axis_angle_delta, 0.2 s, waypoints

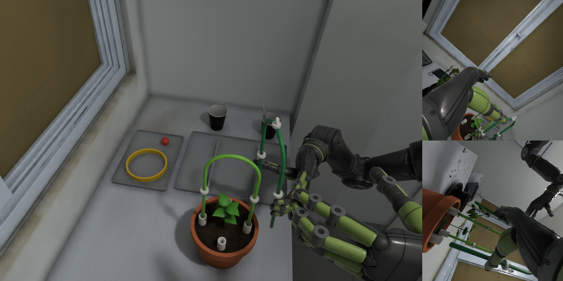R 467 -238 238, 100 4 -9, -3 100 10, 96, tips -1 -17 118, 25 112 119, 3 111 121, -15 114 116, -29 119 90. L 471 -39 497, 25 -96 -10, -97 -25 -5, 96, tips 15 12 123, 21 -106 124, 4 -106 125, -13 -107 122, -28 -104 102. Base. Camera 671 154 781, -14 -71 -69, -99 15 4

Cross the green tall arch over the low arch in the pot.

right position: 2.2 1.7 0.0; rotation: -0.14 -0.82 -0.56 5.4; thumb: -0.1 1.8 0.5; index: 0.1 -0.7 0.2; middle: -0.1 -0.4 0.1; ring: -0.1 -0.8 0.3; little: 0.0 0.0 0.0
left position: 0.0 0.0 0.0; rotation: -0.24 -0.94 -0.26 0.1
base: 0.0 0.0 0.0
